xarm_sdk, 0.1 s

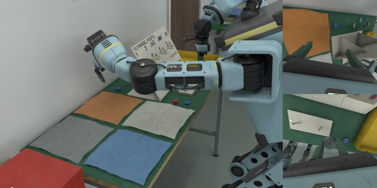R 386 -298 105, 1 -1 -100, 45 -89 1, 40. L 678 128 186, 11 -52 -85, -29 -83 47, 110. Base. Camera -61 1188 721, 43 -78 -46, -88 -47 -4
right.set_servo_cartesian([386.4, -297.6, 105.4, 179.5, -0.1, 27.1])
right.set_gripper_position(307)
left.set_servo_cartesian([677.7, 127.9, 186.3, 151.1, -13.9, -11.5])
left.set_gripper_position(850)
base.move(0.0, 0.0, 0.0)

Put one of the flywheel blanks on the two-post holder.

right.set_servo_cartesian([397.6, -278.4, 105.9, 179.4, -0.2, 19.6])
right.set_gripper_position(261)
left.set_servo_cartesian([677.8, 128.2, 186.0, 151.0, -13.9, -11.5])
